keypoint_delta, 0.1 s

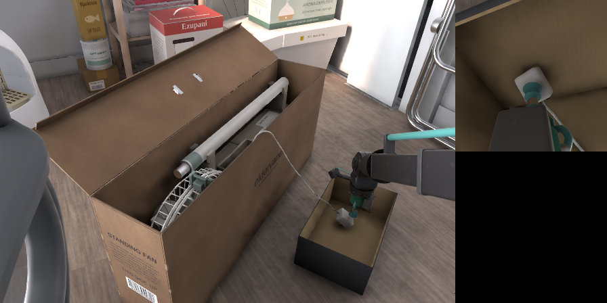R 379 781 756, 0 100 0, -58 0 -81, 40. Camera 839, 0 59 81, 100 0 0

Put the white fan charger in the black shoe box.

R500461485500492528500504529
